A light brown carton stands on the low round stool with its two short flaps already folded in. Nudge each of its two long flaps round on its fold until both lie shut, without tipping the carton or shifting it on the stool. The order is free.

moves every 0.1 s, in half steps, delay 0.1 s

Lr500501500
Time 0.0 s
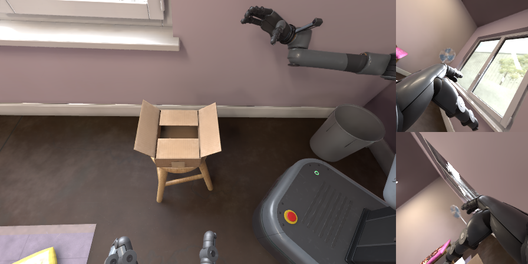C555 R553569403434490426435459564096t517487622i529606624m506607625r482607621e680590388 L492566252485503599590541512096t517513622i529394624m506393625r482393621e605595193

R498504496502500499500t500506502i499494501m500494500r501494500 L499504507t500495502i499506501m500506500r501506500
R499510492505500496500t500511502i499489501m500488500r501488500 L498510516496500500500t500489502i499511501m500512500r501512500
R494520483508498494500t500512501i499488501m500488500r501488500 L493520534490500498500i499512501m500512500r501512500
R492530473513496490500t500512500i499488500m500488500r501489500 L489532553488500497500t500489500i499512500m500512500r501512500
R488540464518496487500t500510500i499488500m500488500r501488500 L486542572485500496500t500490500i499512500m500512500r501512500
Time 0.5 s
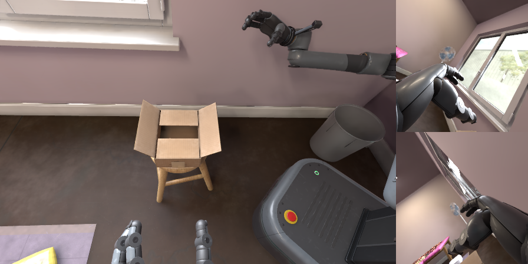C555 R552573401434496425433458561079t517499624i528594625m506595625r483595621e680589389 L491569258485508599591541510080t517502624i528406625m506405625r483406621e603595193

R487548457522496486500t500511500i499489500m500488500r501488500 L485548584480500494500t500490500i499511500m500512500r501512500
R488552455522496486500t500512500i499489500m500488500r501488500 L484552586479500492500t500489500i499511500m500512500r501512500
R488552455522496486500t500511500i499489500m500488500r501488500 L484552586479500492500t500490500i499511500m500512500r501512500
R488550455521496484500t500510500i500495500m500495500r500495500 L484552586481500491500t500491500i500505500m500505500r500505500
R488550455521496484500t500502500i500496500m500495500r500495500 L484554586481500491500t500492500i500504500m500505500r500504500
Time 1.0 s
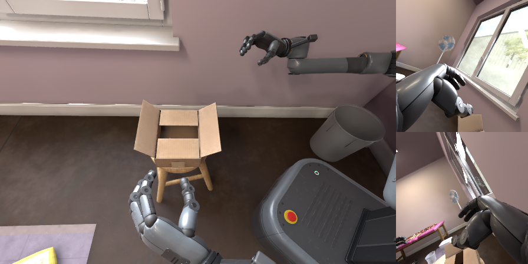C555 R548587389438520424425456550043t517516624i526576625m506576625r485576621e681587390 L487583281487526596593536503045t517486624i526424625m506424625r485425621e591593190

R488552455520496487500t500503500i500498500 L484554586482502490500t500494499i500506499m500503499
R488552455518496487500i500497500m500498500 L483554584483502488500t500500499i500502500m500502500
R488552453517496488500t500509498i499494499m500497499 L483554584483502488500t500499500i500501500
R488552455515496489500t500503500i500498500m500499500 L484556582484502485500t500489498i500505499m500503499e400470521
R487552456515498489500t500499500i500501500 L484560582484504485500t500498500i500499500m500501500
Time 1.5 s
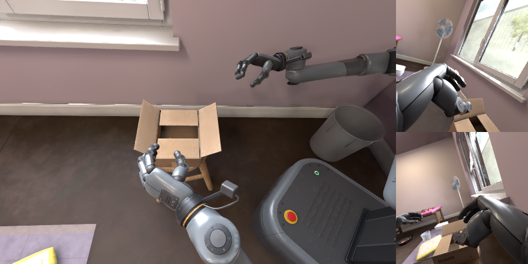C555 R545602376444540427418458540031t517523623i526570624m506572624r485573621e679586391 L483599304493541591596526496036t517480623i526428625m506427625r485427621e567587190

R487552456514498492500m500501500 L483562580484504485500
R486548458512496492500t500498500i500502500 L483558569487502486500m500499501
R487542466510498493500 L486550557489500485500
R491530475508500494500 L489538540491500489500
R495520485505500496500 L494524525493502494500
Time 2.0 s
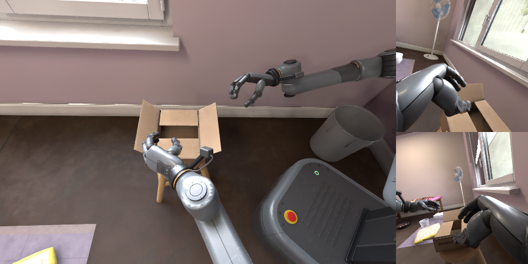C555 R542615366449552431415461534035t517521624i526573625m506573624r485573621e674588391 L479614323501551586599512491035t517479623i526427625m506428625r485427621e545582201

R497510493 L498514514
R499504498
hold
hold
R499500498t500501500i500499500r500499500 L501500502i500501500m500501500r500501500
R499508494502498499500t500505500i500495500m500496500r500495500 L501508508498498496500t500496500i500505500m500505500r500505500
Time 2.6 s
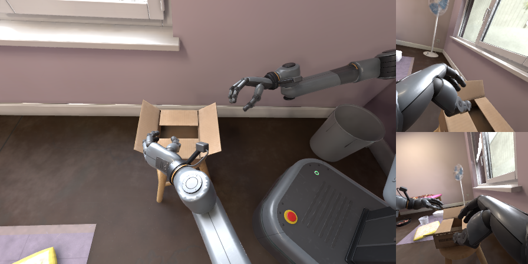C555 R541617364450553432414461533035t517521624i526573625m506573624r485573621e673589391 L479617326503553585599510490035t517479623i526427625m506428625r485427621e541582204

R496518486r500495500 L501516517498498495500m500505500
R493528479501500497500t500505500i500495500m500496500r500494500 L502528528497498493500t500496500i500505500m500506500r500505500e478502525
R491538471t500504500i500495500m500496500r500494500 L502540534496498491500t500497500i500505500m500506500r500505500e475506533
R487542471502500499500t500504500i500495500m500496500r500494500 L500546533495496489500t500497500i500505500m500506500r500505500
R481542473504500498500t500504500i499495500m500496500r501494500 L500550529495496489500t500497500i500505500m500506500r500505500
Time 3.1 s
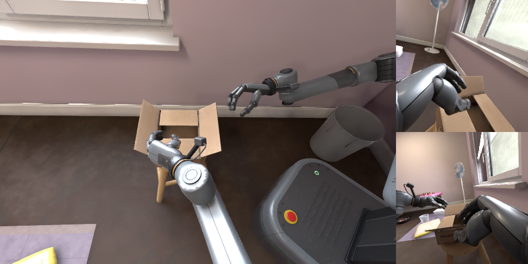C555 R540623360451555432413462532024t517527624i525566625m506568624r486565621e671592389 L479623331505555584600504491024t517475623i525434625m506435625r486433621e537583209

R478534479t500504500i499495500m500496500r501494500 L500548520496498491500t500497500i500505500m500506500r500505500
R479528488501500497500t500504500i499494500m500496500 L500542511498500495500t500496500i500505500m500505500r500505500
R482522495t500504500m500496500 L500530504i500505500r500505500
R485514496t500504500m500496500 L501524502499498498500t500496501
R490508498t500504500m500496500 L500516500t500496501
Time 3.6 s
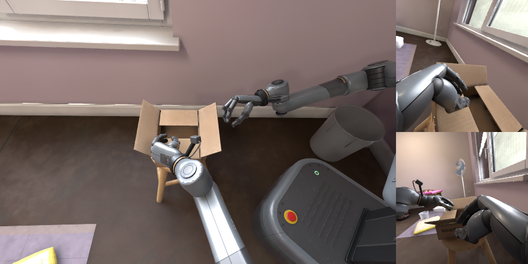C555 R535632355452556433413463532011t517532624i524558625m506561624r486558621e665598385 L479635336507556582600497493011t517470623i525441625m506443625r486441621e537588216

R495506498t500503499i500498499m500499500 L500508500t500495500
Rt500509497i500494498m500498499 L502506499i500502500
Rt500501500i500499500m500500501 Lt500497500i500500499
Rt500505499i500498500m500498500 Lt500498500i500499500
Rt501508497i500496498m500497499 Li500499500
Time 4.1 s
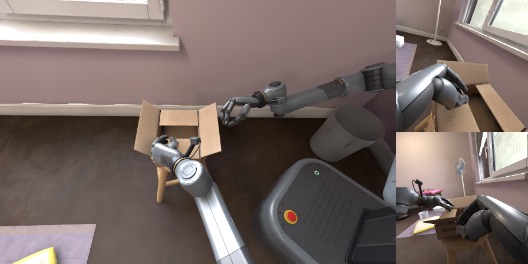C555 R533633355452556433413463532001t517539622i524554624m506558625r486558621e663599384 L479636336507556582600497494004t517464624i524444624m506443625r487443621e537590217

R498498501t500498501i500502500m500499500
R487492501
R473482499t500495502
R458474499 Lr500499500
R445470500
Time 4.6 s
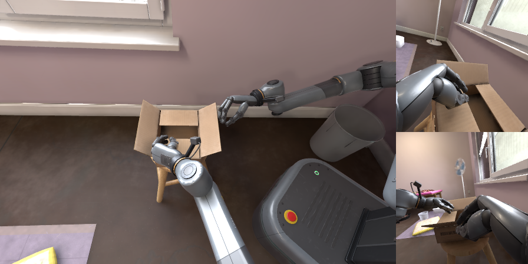C555 R529631355452556433413463532002t517538623i524556624m506557625r487557621e661598385 L479636336507556582600497494003t517463624i524443625m506443625r487443621e537590217

R434470499
R427476498
R424486497 Lr500500501
R424498497
R428516500
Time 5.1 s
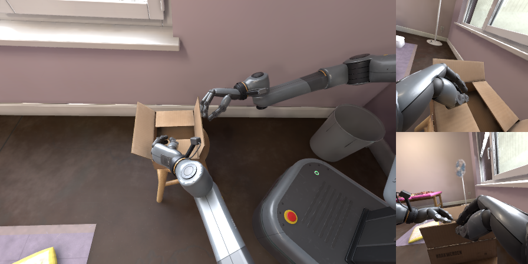C555 R511624354452556433413463531003t517537624i524556624m506556624r487557621e644593386 L479636336507557582600497494003t517463624i524443625m506443625r487443621e537590216

R434524499 L500502500
R452538502 L490484502
R471546500 L476460506
R487542499e478520460 L457436511e458442508
R496534500 L438428513e450432516
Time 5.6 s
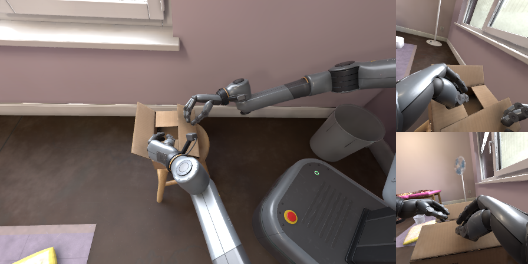C555 R498633354452556433412463531003t517537624i524556624m506557625r487557621e627594376 L476631337507556582600497493003t517463624i524443625m506443625r487443621e535586217

R498524501 L422434513e454438525
R498514501 L412448513e459450536
R500506500 L404470515e463466550
L405496514e471482557
L422526513501498502500e484508558
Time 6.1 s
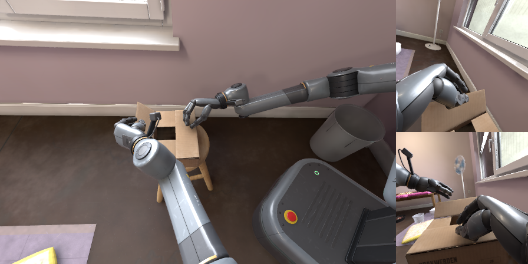C555 R497637354452556433413463532003t517537624i524556624m506557625r487557621e625596371 L453618341508556582600496493003t517463624i524443625m506443625r487443621e523572225

L445548509
Rr500499500 L474554505
L494544501
R501504502500500500500 L502526499
hold
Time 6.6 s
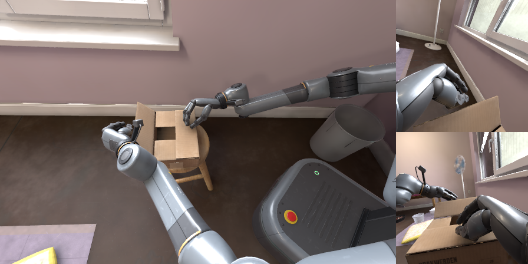C555 R497637354452556433413463531003t517537624i524556624m506557625r487557621e625596371 L443629343507556582600497493003t517463624i524443625m506443625r487443621e521577237

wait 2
L500502500
hold
R500506500 L501496493
R500508500 L507488481
Rr500501500 L523482479501502497500
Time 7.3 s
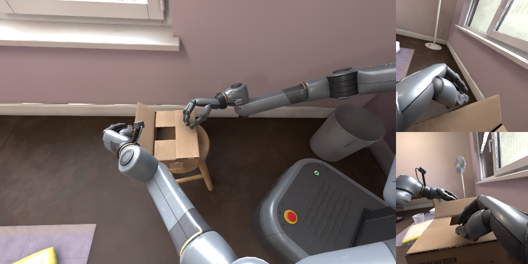C555 R497637354452556433413462531003t517537624i524556624m506557625r487557621e625597371 L443629342507556582600497494003t517463624i524443625m506443625r487443621e522578236

L545482488
R503508501 L561480499
L571482503499502498500
L579488504501502497500r500500499
L583504504500504496500m500502499r500501499
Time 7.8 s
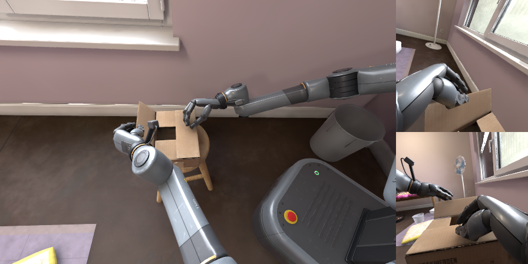C555 R497637354451556433413462531003t517537624i524556624m506557625r487556620e625597371 L456622339508556583600497493004t517463624i524443625m506442625r486442622e524576225

L580520503
Rr500502502 L579536504500504496500
L569554502m500503500e527536488
R497504499 L547554503500502496500
L529542500m500501500
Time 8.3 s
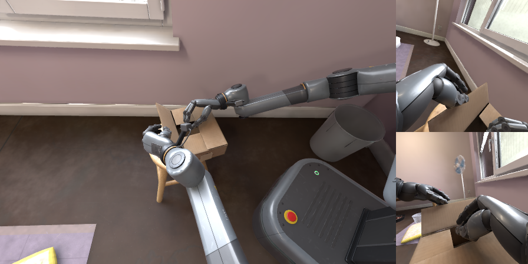C555 R497638354452557433413463532003t517537624i524556624m506557625r486558622e625597371 L476626340510555583599495491003t517463624i524443625m506444624r487443621e531582217

R500498500r500499499 L518540501m500499500
L507532501
L503520501t499501500
L502512499
hold
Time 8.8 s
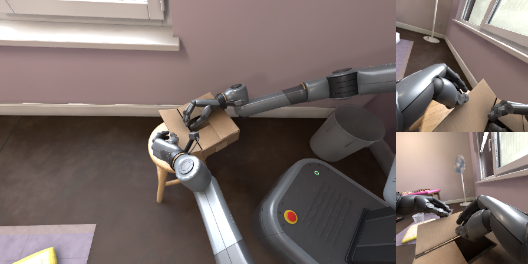C555 R497638354452556433413463532003t517537624i524556624m506557625r487557621e625597371 L480635340511555583599494491003t518463624i524443625m506444624r487443621e536589219

hold
hold
R507500501500510496500 L501498502t499500500
R513502501500520489500 L504494505
R520506500499526487500 L510490507
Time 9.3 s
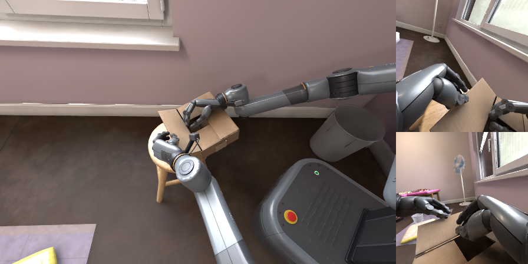C555 R497638354451557433413463532003t517537624i524556624m506557625r487557621e626597371 L480636340511555583599494491003t517463624i524443625m506443624r487443621e536589219

R522508499499530487500 L514488507
R518510501499530487500 L517490508
R512510501499526487500 L515490509t499500499
R501508497499518492500 L504488505
R489506494500510496500 L493484499
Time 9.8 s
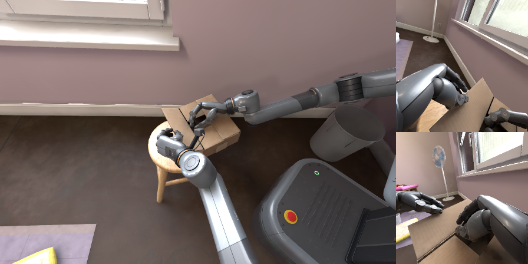C555 R502640355443563447421475556003t517537624i524556624m506557625r487557621e636602372 L484633342511555583599494491003t517463624i524443625m506443624r487443621e536589218

R475504489499506498500 L482476490501498497500
R466500489500506500500 L479470483500494496500t501500500
R463500486500506500500 L487464480499490492500t501500501e483458481
R467500486500506500500 L500462480498488490500e485456481
R474498490500506500500 L510470484499488492500e494468481
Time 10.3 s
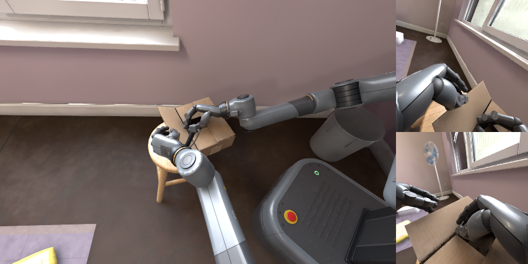C555 R495641353440564451425477562003t517537624i524556624m506557625r487557621e630604365 L480626339510555583599490495004t516464623i524443625m506443624r487443621e532582216

R481500493 L515480489499490494500
L511490495
R497500499
R500500500
hold
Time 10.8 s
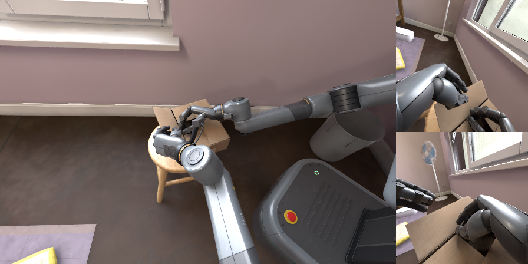C555 R491641351439564453427477564003t517537624i524556624m506557625r487557621e626604360 L482621336507555583599485502003t517463624i524443625m506443624r487443621e532577213

hold
R496500500500502500500 L502498499
R488500499 L504496498499498498500
R477498497501504502500 L505494496
R468498497501506502500 L506492495501498497500
R464500494500506500500e461486467 L509492496501496497500
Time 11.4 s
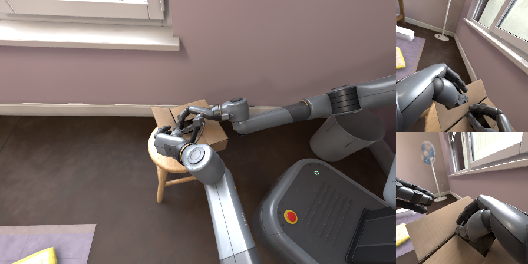C555 R488641351438563454428476565003t517537624i524556624m506557625r487557621e624604357 L483620336506555583599484503003t517463624i524443625m506443624r487443621e531576212

R463498497 L514492496499496498500
R471498498500504500500 L516494497498496496500
R481496497 L517496499498494496500
R498482505501500502500e503492525 L519502503498494496500
R517470514501496502500e525494570 L521506504500496496500
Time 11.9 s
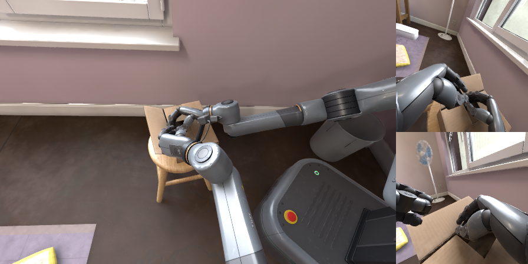C555 R480641350436563456430476568003t517537624i524556624m506557625r487557621e614600349 L487619335504555583598482507003t517463624i524443625m506443624r487443621e532576211

R541464528499492503500e548492597 L520512506501496497500
R557462538497486503500 L519520507499496498500
R567474547498482505500 L518530510498494496500e512536512
R566486549496482506500 L513536509498494496500e521548512
R557504544496482506500 L510542508
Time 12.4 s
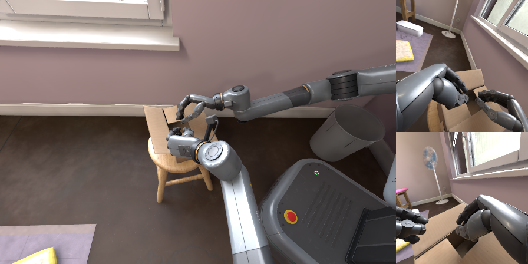C555 R491632358438561451425474561003t517537624i524556624m506557625r487557621e627597371 L492623337502556583597479512003t517463624i524443625m506443624r487443621e534581213

R545516537496482506500 L509544509
R529524524498488505500 L504542509
R517524514 L501538508
R506518504 L501528506
R503512501 L501518502
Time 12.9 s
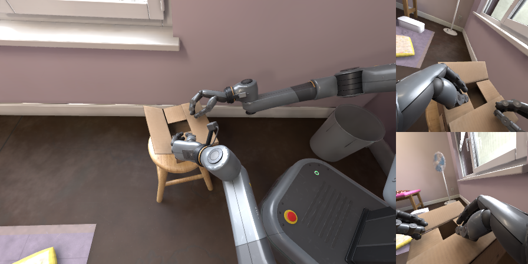C555 R502635366442557442420472553003t517537624i524556624m506557625r487557621e636599376 L493634339502556583597478513003t517463624i524443625m506443624r487443621e539591217

R501508502 L500510500
R501508502499500498500 L500506500499500498500
hold
Lr500499501
R498506501
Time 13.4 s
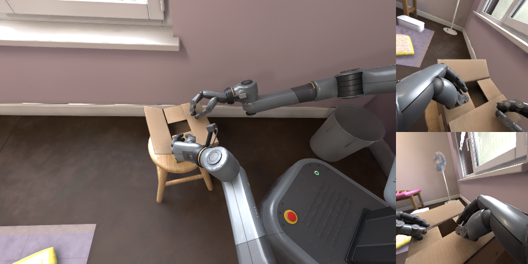C555 R502636366442557442420472552003t517537624i524556624m506557625r487557621e636600375 L493636340502556583597478513003t517463624i524443625m506443624r487444620e539592218

R497506497 L494506496
R494506492r500500501 L486506493501502497500
R490506483 L472506486503506497500r500497501
R485506476 L459506481503508497500e484472490
R482508469 L452506480503508497500r500495502e479468492
R482508469 L452504480503508497500r500494502
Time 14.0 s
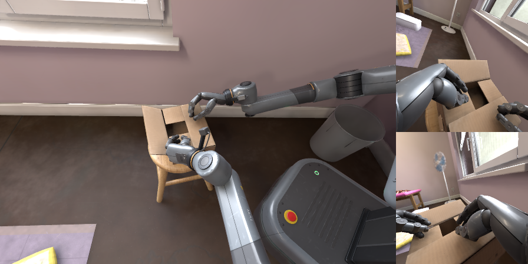C555 R500636363442557442420472553003t517537624i524556624m506557625r487557621e634600374 L488636337506555584597476509004t517463624i524443625m506443624r487446620e537589216

R482508471 L454504481501508497500r499493503
R485508476 L460504485501508497500
R489508481 L468504488501506497500r499492503
R492508488 L479504492
R497508493 L489504494500502500500
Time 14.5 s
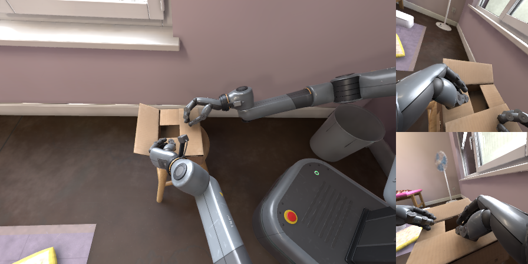C555 R496636356442557442420472553003t517537624i524556624m506557625r487557621e630601370 L478636334513553584596474501004t517463624i524443625m506443624r487445620e533582215

Rr500499499 Lr499493502
R500508500
Lr499493502
L497504497
L497494493
R500510500 L495482485
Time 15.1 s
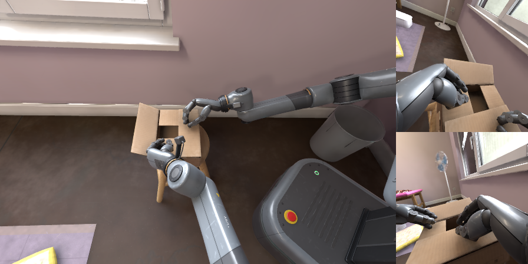C555 R496636355442557442420472553003t517537624i524556624m506557625r486558621e630601369 L477636333514553584597474500004t517463624i524443625m506443624r487443621e532581215

Rr500498500 L485478463504500498500r500498501
Rr500498500 L470482439507500497500r500504499
L457500419513500494500r500505498
L446518415518502492500r500505498
L441542437521502493500
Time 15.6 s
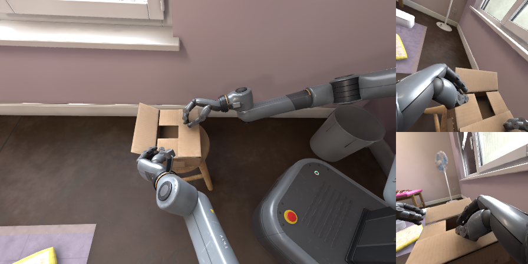C555 R495636355442557442420471553003t517537624i524556624m506557625r486558621e630601369 L471632321515548586596472499004t517463624i524443625m506443624r486441622e534575208

L439560471521502493500r500501500
Rr500497500 L442568513518502492500
L448564545518500492500e475556597
L458552572516500493500e479554610
Rr500498499 L468538589513500494500e481542618
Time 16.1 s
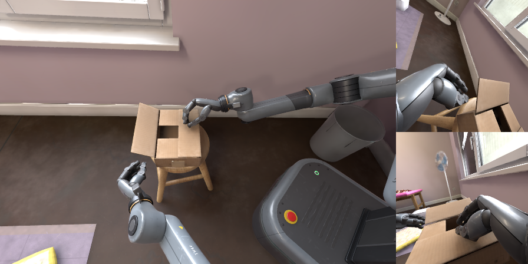C555 R495636355442557442420471553003t517537624i524556624m506557625r487557621e630601369 L455646317520529593593465491004t517464624i524443625m506443624r487443621e531584220

L477512600507500497500e485526608
L484494595503500497500
L486474561499502498500
L487458525496504502500
L494452507494508505500
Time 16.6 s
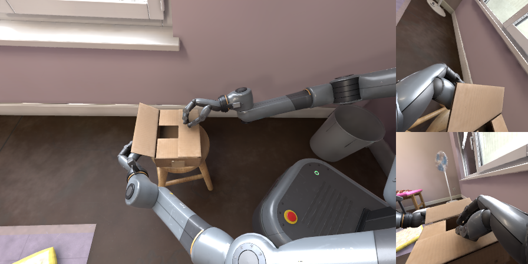C555 R495636355442557442420471553003t517537624i524556624m506557625r487557621e630601369 L450648340524522595592462486004t517464624i524443625m506443624r487443621e527589245

L506452504492512506500
L521452504492514506500
L531458501491514504500
L522474501495508502500
hold
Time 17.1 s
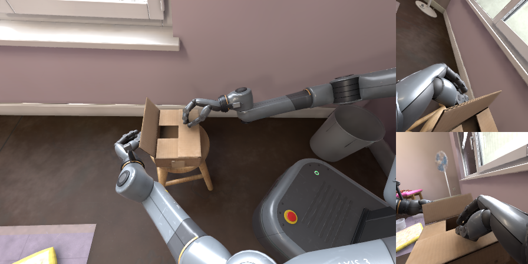C555 R495636355442557442420471552003t517537624i524556624m506557625r487557621e630601369 L454635341532530590592466479004t517463624i524443625m506443624r487443621e521578237

hold
hold
Rr500497500
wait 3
L499502503
Rr500498499
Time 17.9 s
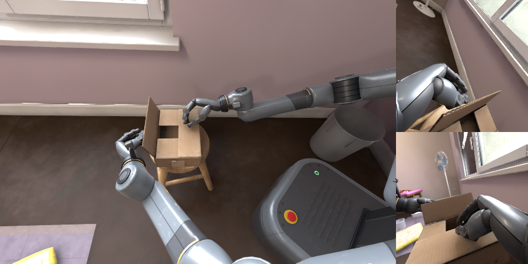C555 R495636355442557442420471553003t517537624i524556624m506557625r487557621e630601369 L455634341533530590592466478004t517463624i524443625m506443624r487443621e521577236

hold
hold
L528486503495508504500
L553474507490514507500
L565470508488518508500
L567476512491518509500
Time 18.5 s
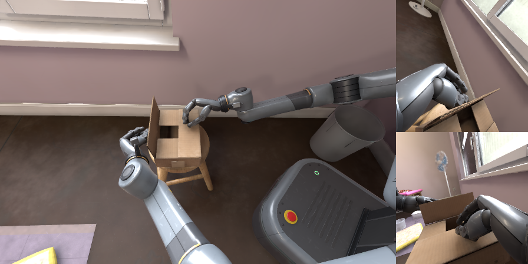C555 R495636355442557442420471552003t517537624i524556624m506557625r487557621e630601369 L460631342536534587591468475004t517463624i524443625m506443625r487443621e520573233

L561484514491518509500
L557494514491518509500
L546504510494512505500
L536520508
L526528504500502500500
